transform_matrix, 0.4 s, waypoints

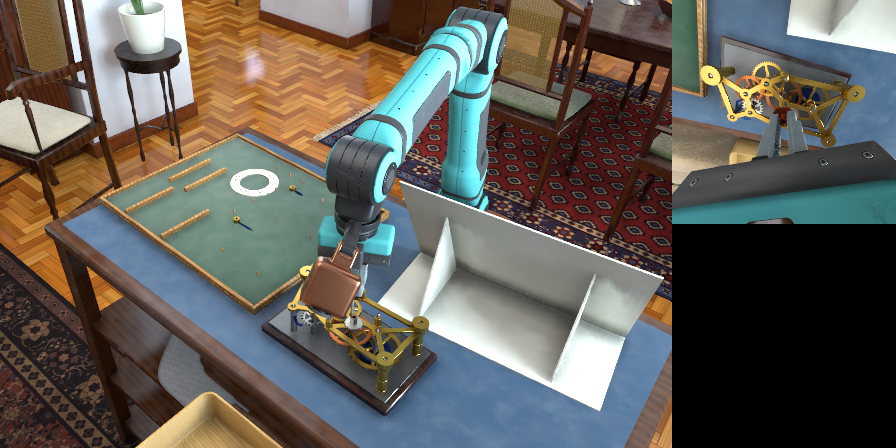R 805 98 148, 0 0 -100, -39 92 0, 11. Base. Camera 1415 454 820, -66 -43 -61, -56 83 3
matrix: -0.923 -0.386 0.003 0.805 -0.386 0.923 0.004 0.098 -0.004 0.002 -1.000 0.148; gripper: 0.011
base: 0.000 0.000 0.000

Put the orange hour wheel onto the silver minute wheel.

matrix: -0.926 -0.377 -0.001 0.805 -0.377 0.926 -0.003 0.098 0.002 -0.003 -1.000 0.135; gripper: 0.000
